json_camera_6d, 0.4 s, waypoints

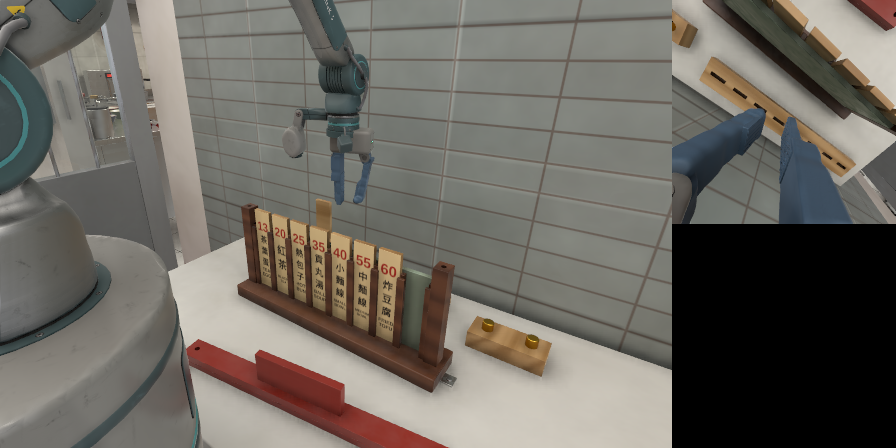R 15 -57 840, 0 92 40, -96 -11 24, 25. Base. Camera 534, 0 -92 -40
{"arm": {"position": [0.015, -0.057, 0.840], "rotation": [-0.266, 0.383, -0.885, -0.964, -0.107, 0.244], "gripper": 0.025}, "base": [0.000, 0.000, 0.000]}

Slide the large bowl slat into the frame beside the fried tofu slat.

{"arm": {"position": [-0.012, -0.068, 0.900], "rotation": [0.335, 0.373, -0.865, -0.942, 0.135, -0.306], "gripper": 0.025}, "base": [0.000, 0.000, 0.000]}
